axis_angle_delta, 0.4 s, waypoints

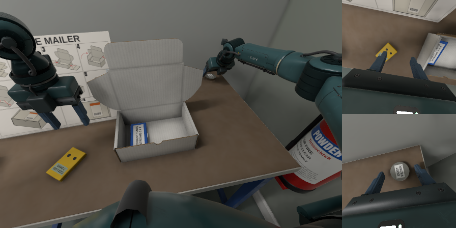R 729 -357 833, 59 0 -81, -1 -100 0, 82. L 413 193 922, 0 0 -100, -1 -100 0, 63. Base. Head -11 45. Camera 109 -16 1205, 70 -14 -70, -20 -98 0

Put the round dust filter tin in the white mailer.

right position: 0.3 0.0 -1.5; rotation: -0.31 -0.94 -0.14 0.3
left position: 0.0 0.0 0.0
base: 0.0 0.0 0.0
